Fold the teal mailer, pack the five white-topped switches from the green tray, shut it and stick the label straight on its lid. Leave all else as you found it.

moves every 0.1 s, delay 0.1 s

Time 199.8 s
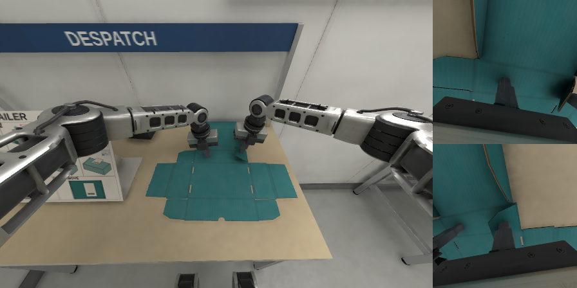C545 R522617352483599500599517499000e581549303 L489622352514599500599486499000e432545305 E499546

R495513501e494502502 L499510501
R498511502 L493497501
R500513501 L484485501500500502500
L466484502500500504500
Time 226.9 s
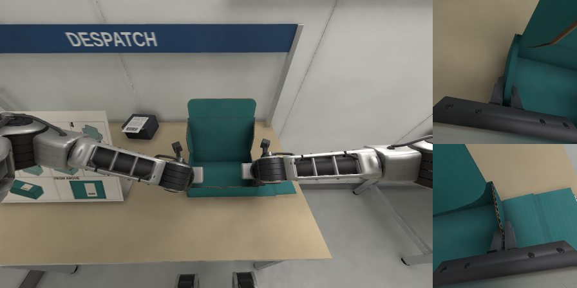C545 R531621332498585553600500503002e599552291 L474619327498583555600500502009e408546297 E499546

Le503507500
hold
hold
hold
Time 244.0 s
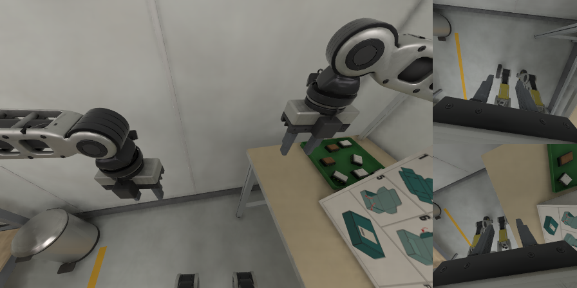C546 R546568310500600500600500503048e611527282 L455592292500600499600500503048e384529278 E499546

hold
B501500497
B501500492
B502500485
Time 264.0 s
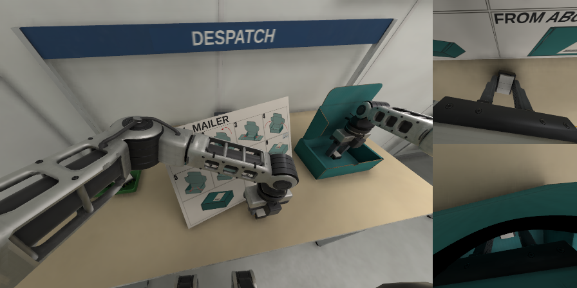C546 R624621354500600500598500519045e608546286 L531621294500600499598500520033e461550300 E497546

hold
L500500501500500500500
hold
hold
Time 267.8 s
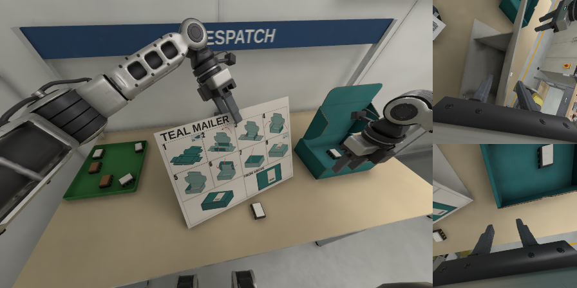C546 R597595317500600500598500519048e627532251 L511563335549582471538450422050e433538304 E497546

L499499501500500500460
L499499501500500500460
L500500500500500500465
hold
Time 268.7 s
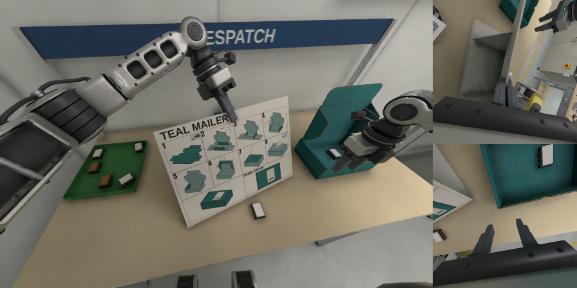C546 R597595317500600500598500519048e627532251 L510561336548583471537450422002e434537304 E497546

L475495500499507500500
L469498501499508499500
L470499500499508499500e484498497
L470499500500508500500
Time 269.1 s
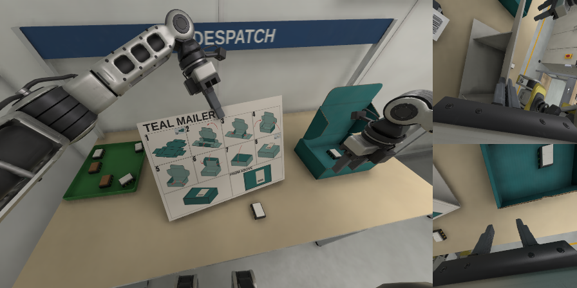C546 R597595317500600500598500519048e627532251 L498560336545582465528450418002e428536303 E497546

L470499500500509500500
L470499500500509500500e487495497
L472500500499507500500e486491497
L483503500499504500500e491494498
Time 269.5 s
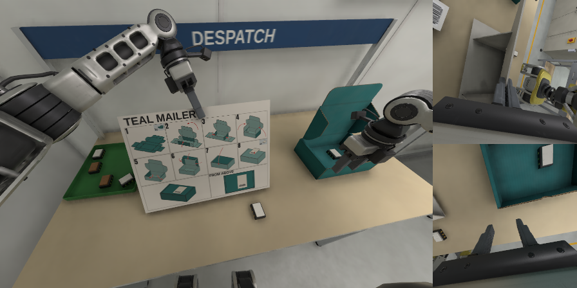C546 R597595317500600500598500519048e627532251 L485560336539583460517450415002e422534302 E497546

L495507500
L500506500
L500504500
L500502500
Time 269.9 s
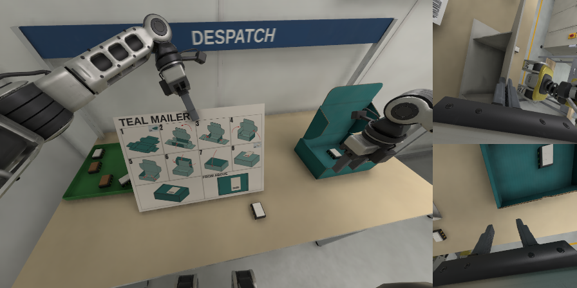C546 R597595317500600500598500519048e627532251 L483562336539582459516450415002e421534302 E497546

L500501500500500500537
hold
hold
hold
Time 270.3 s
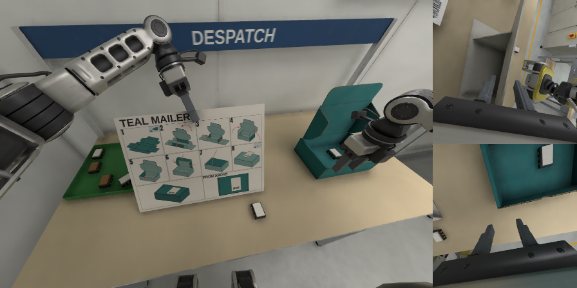C546 R597595317500600500598500519048e627532251 L483563336539582459516450415039e421535302 E497546

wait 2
R476503492 L492484508
R452507484 L484467517e509471503
R444508482 L481460520e514462504
R444508482 L480466520500498501500e515466501
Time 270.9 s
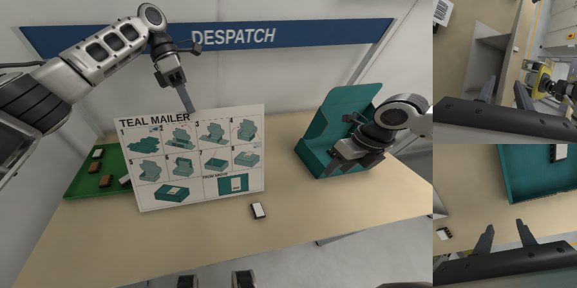C546 R583597312501600500598499519048e626534256 L479554341539582459516450415039e424525302 E497546

R444509482e490506530 L469493523500486506500e498483498
R445508482 L455521527500473512500
R444506482 L448534529500467514500
R444508481 L449535529500466514500
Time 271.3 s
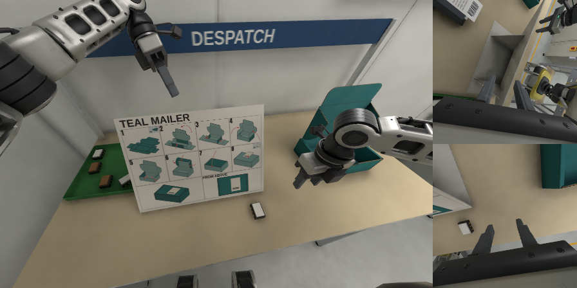C546 R558601304501600500598499519048e620538271 L463554351539587469544453424039e419523301 E497546

R445509482 L451536528499465514500
R448511483e464516544 L451537526500465515500
R462518487 L450540523500466515500
R478522493 L451542519500467514500
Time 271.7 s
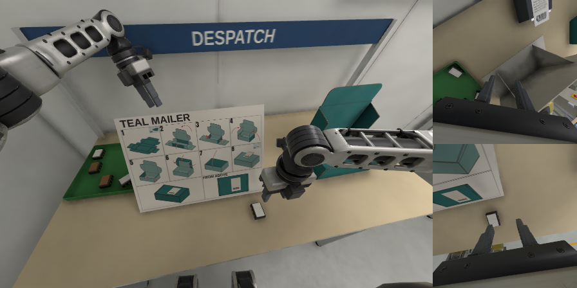C546 R535605296501600500598499520048e605545289 L441570363530594487585467460039e414527299 E497546

R490516497 L454545513500466514500
L456548507500465515503
L458551497500465515500
L463551490500468514500e479515488
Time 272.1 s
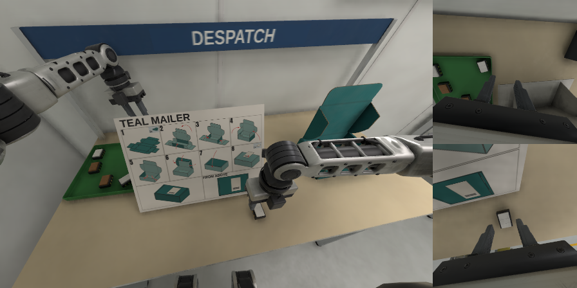C546 R531611295501600500598499519048e603548291 L420591368512599498599488510042e407535296 E497546

L474547489500478509500
L487539493500489504500
L495523497500496502500
hold
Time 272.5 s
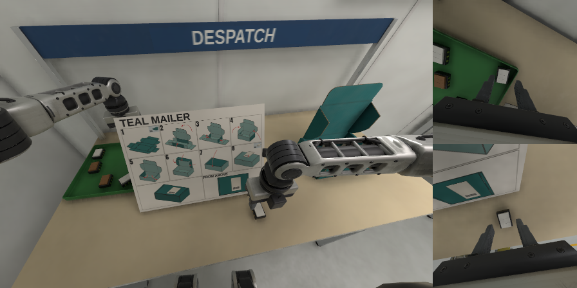C546 R531610295500600500598500519048e603548291 L410610364500600499593500538042e404541293 E497546

hold
hold
L502505496500500500460
L503510493500500500460
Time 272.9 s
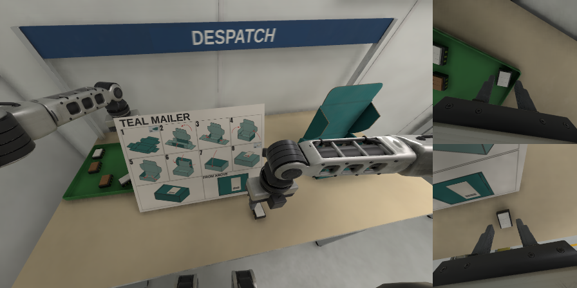C546 R531610295500600500598500519048e603548291 L411611363500600500593500538025e403541293 E497546

L502513495500500500475
L501512499
L501511500
L500509500
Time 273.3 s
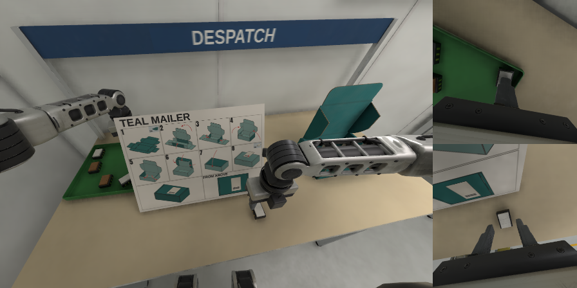C546 R531610295500600500598500519048e603548291 L411616362500600500593500538000e403544292 E497546

L497504500
L493503499
L490503498
L492502498
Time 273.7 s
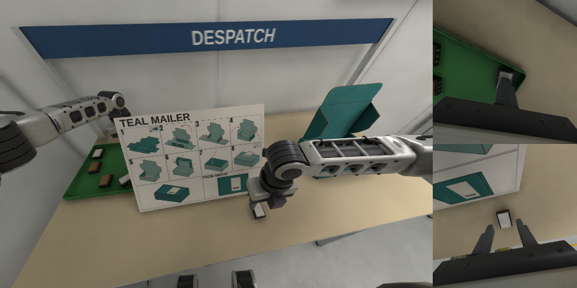C546 R531610295500600500598500519048e603548291 L409617362500600500593500538000e403544292 E497546

L495496498
L498489499500500500540
L500483500500500500540
L501484500500500500540
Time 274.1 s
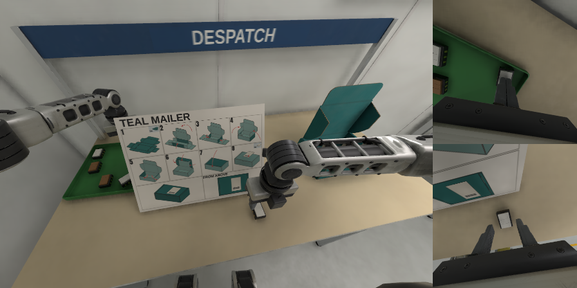C546 R531610295500600500598500519048e603548291 L408612361500600500593500538030e401542291 E497546

L502491501500500500517
L500497500
hold
L500500500
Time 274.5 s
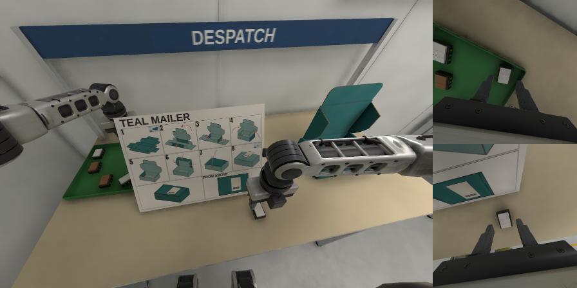C546 R531610295500600500598500519048e603548291 L408610361500600500593500538047e400541291 E497546

hold
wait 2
R500514499 L499513500
R500528498 L499525500
R500526499 L500524500e507509502
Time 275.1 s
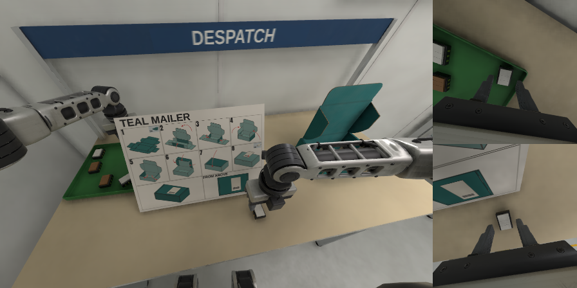C546 R531616294500600500598500519048e602551290 L408616361500600500593500538047e402544291 E497546

R501517500 L500516500e505505501
R500508499 L500509500e503503500
R500503499 L500503500
hold
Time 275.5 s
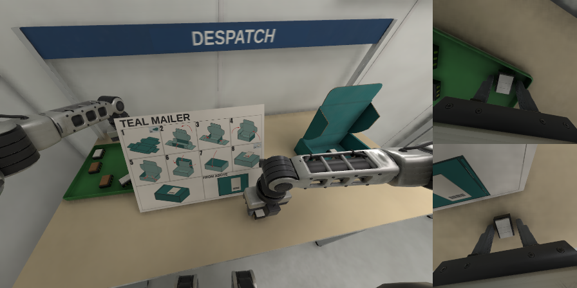C546 R531621294500600500598500519048e602553289 L408621361500600500593500538047e403546292 E497546

hold
R500499500500500500472 L500500500500500500472
hold
R500500501
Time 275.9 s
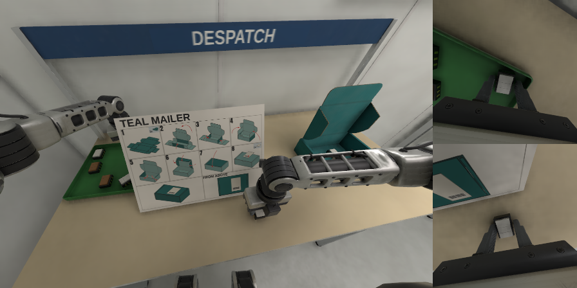C546 R531621294500600500598500519033e602553289 L408620361500600500593500538033e403546292 E497546

hold
hold
hold
R503473503 L496473496
R509449508 L490449489
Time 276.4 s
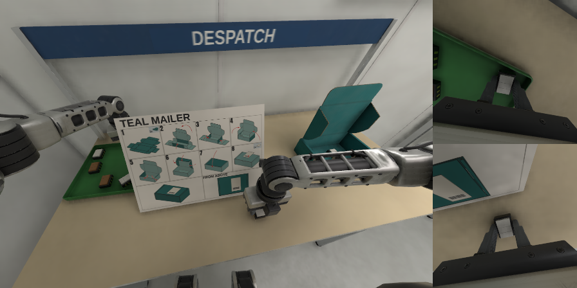C546 R532617295500600500598500519033e603551289 L407616360500600500593500538033e401543290 E497546

R524455519 L478453472
R539473533 L472472455500501500500e453481458
R546484540e525479474 L482479446499502499500
R547488540e519484477 L499479441499503499500
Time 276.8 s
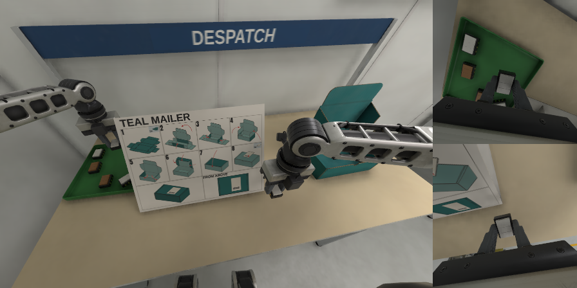C546 R547602308500600500598500519033e613540281 L399600343500600501593500536033e382534274 E497546

R548490540500500500500e514487481 L512477440
R549491541 L520477441499502500500
R551491539 L524477442
R554493534 L527478443498502499500
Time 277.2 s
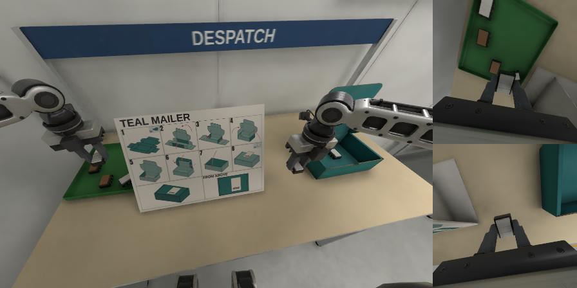C546 R568598326499600499598501519033e618536274 L406590318499600501594500533033e372530254 E497546

R558496526 L535482447499503499500
R562499518 L545487454499502500500
R564502513 L555497469499502500500
R562504513 L562506483e514499542
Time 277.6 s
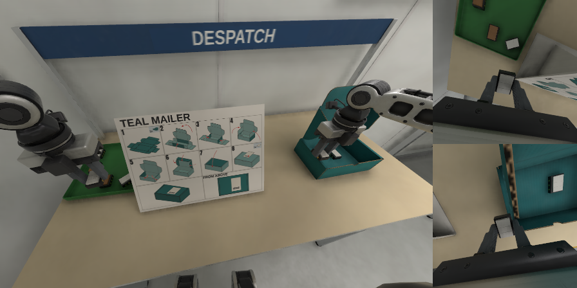C546 R595597335499600500598501519033e621535268 L425585299499600501595500530033e371530251 E497546

R550516521 L565512492499502499500e523498556
R534529529 L566514496499503499500
R515538532 L567515498
R502541529 L567515498500502499500
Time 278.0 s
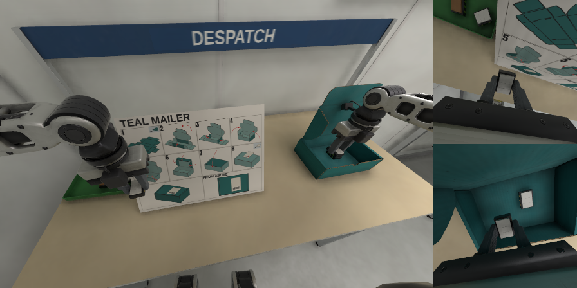C546 R611608346499600500598501519033e617539276 L454590296499600500596501527033e385531277 E497546

R498537519e482514524 L567515498500502499500
R498529507e490509512 L567515498500502499500
R498517501 L567515498500502499500
R498506500500500500512 L567515498500502499500
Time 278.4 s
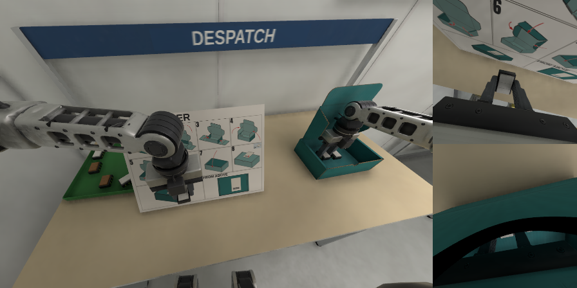C546 R611620351500600500598500519033e612544282 L483597296500600500597500524033e411536298 E497546

L567515498500502499500e568511521
L567515498500502500500e568509514
L567515498500502500500
L566516497500502499500
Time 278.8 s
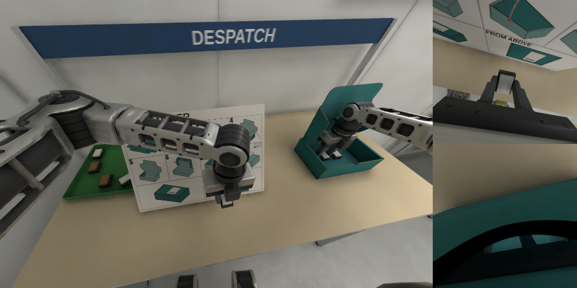C546 R611620351500600500598500519045e612544282 L512603295499600499598501521033e441541304 E497546

L557526498
L545536498501501499500
L526536499
L510529500500501499500
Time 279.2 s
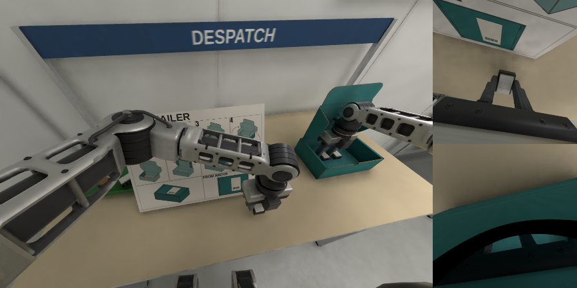C546 R611620351500600500598500519045e612544282 L531616294499600500598501520033e460549300 E497546

L502517500
L500506500500500499512
hold
hold
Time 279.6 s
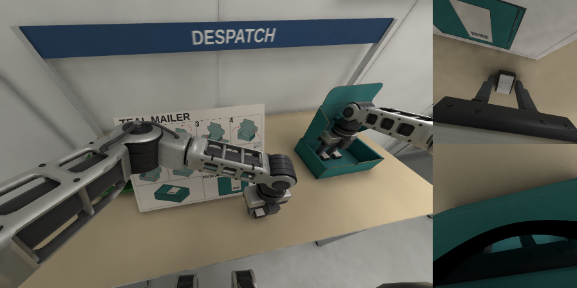C546 R611620351500600500598500519045e612544282 L531621295500600500598500519045e460552300 E497546

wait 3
R501476492 L496473500e495481506
R501452481 L488448499500501500500
R498447469 L467452498500508501500
R491457462 L447469499499515501500
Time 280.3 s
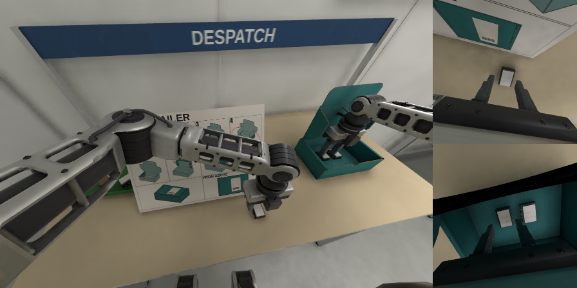C546 R611607346500600500598500519045e619537273 L527607294501600500599499517045e453543303 E497546

R472475463 L437478500499517501500
R453491466 L434482498499517501500
R445500469 L433484498499516502500e435484492
R444502470e501498498 L433485499498516502500e436483485
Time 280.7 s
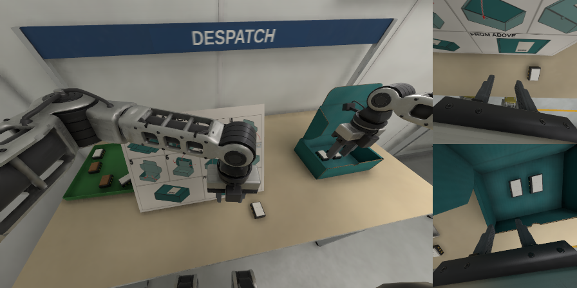C546 R596598330500600500598500519045e624535263 L500597294500600499600500492045e425536303 E497546

R444503470 L434485499498517501500
R443503470 L434485498499517501500
R442505470 L434485498499516502500
R443505471 L434484499499517502500
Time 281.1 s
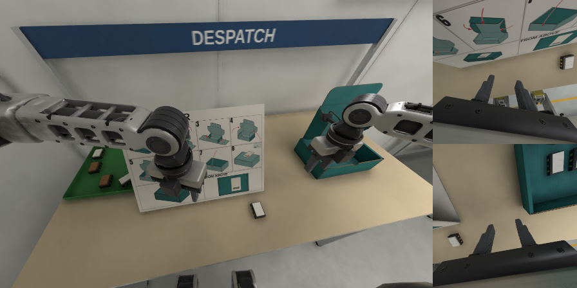C546 R572599316501600500598499519045e622535267 L471590293498600498595501467045e396531289 E497546

R444506471 L433485500498518501500
R444506471 L433488503498518501500
R444507470e473513538 L435494513499517502500e467496445
R447509472500500500503e468513540 L438500522499515502500
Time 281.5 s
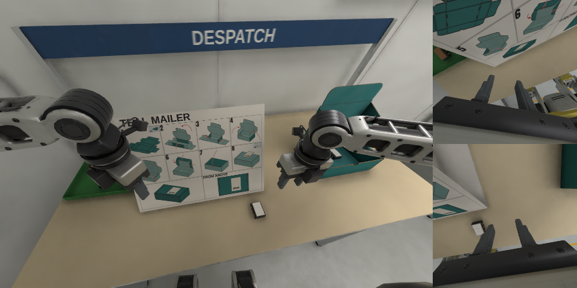C546 R547602303500600500598500519045e613541282 L442584294497600498583501444045e376528264 E497546

R461517479 L442506533499515501500
R476524487 L446513540499517501515
R488517494 L450516544499517502500
R497506498 L452517545499517502500
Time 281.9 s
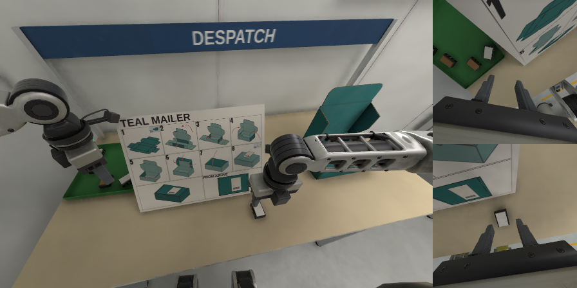C546 R532610295501600500598499519048e603547291 L417588309496600497567501426060e373530257 E497546

R500500500500500501500 L452518546500517501500
L452518546500517501500
L452518546500516502500e512504525
L453518545500516502500e515503528
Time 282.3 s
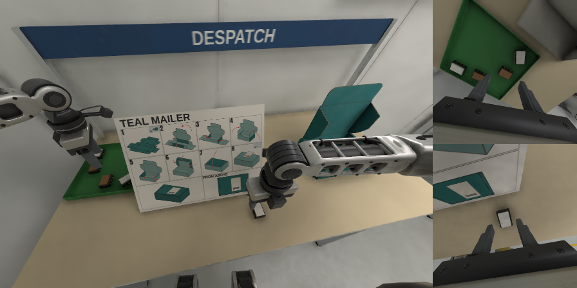C546 R531610295500600500598500519048e603547291 L396595329494600497546500411060e377532265 E497546

L458516541500515501500
L462514537500514501500
L467517532500512501500
L474525524500509501500
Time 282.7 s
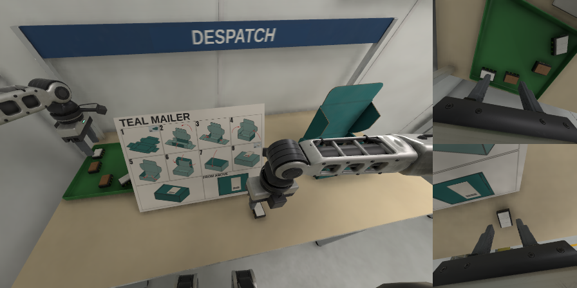C546 R531610295500600500598500519048e603547291 L379602347493600498526499403060e386536279 E497546

L482527516501505502500
L491516507
L497505502500501501500
hold
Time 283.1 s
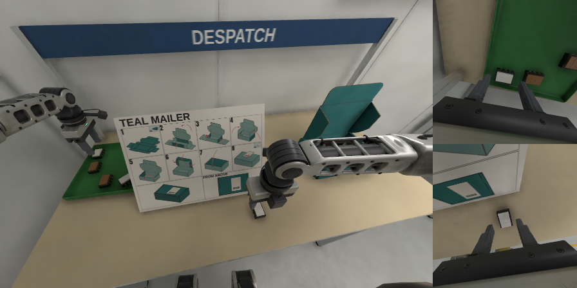C546 R531610295500600500598500519048e603547291 L372610352491600498520500402060e392540284 E497546

hold
R500515500 L498513499500499500500
R500528500 L497524498500498500500
R500526500 L498524499
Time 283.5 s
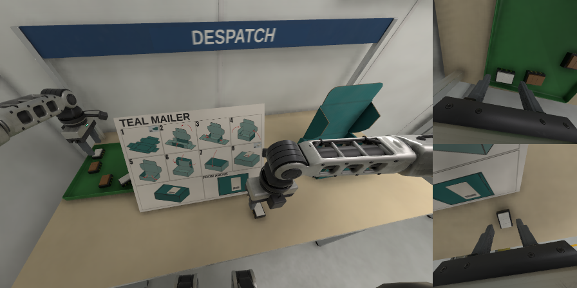C546 R531614295500600500598500519048e602550290 L372614352491600498520500402060e394543285 E497546

R500517500 L498516500
R500508500 L499508499
hold
R500500500
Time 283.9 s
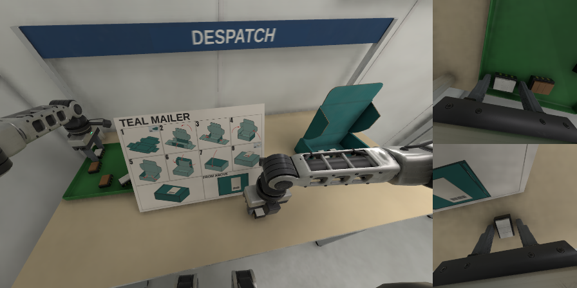C546 R531621295500600500598500519048e602553290 L371620352491600498521500402060e395546286 E497546

hold
R500500500500500500472 L500500500500500500472
hold
hold
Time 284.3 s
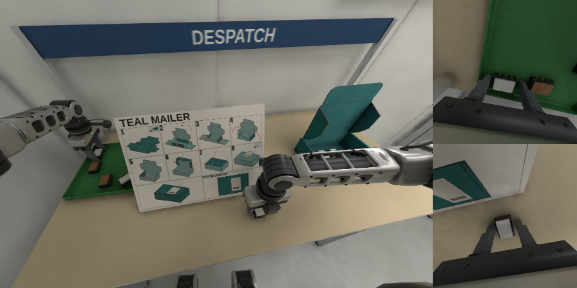C546 R531621295500600500598500519033e602553290 L371620352491600498521500402045e395545286 E497546

hold
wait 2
R503474503 L503474497
R508450506e511472499 L508451492e472469478
R518457514e516471492 L515456481e469471471
